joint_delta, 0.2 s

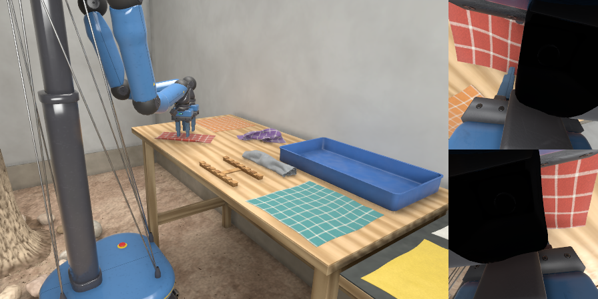R joints -41 9 89 1 -94 -8, 403 67 33, 4 5 -100, 75 -66 0, 34. L joints -9 8 91 3 -101 -122, 471 141 33, -5 -5 -100, -75 66 0, 35. Torso joints 735. Base. Camera -262 -1316 478, 52 79 -32, 84 -54 1

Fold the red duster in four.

R500500489500511500500 L500499490500512500500 B500500500
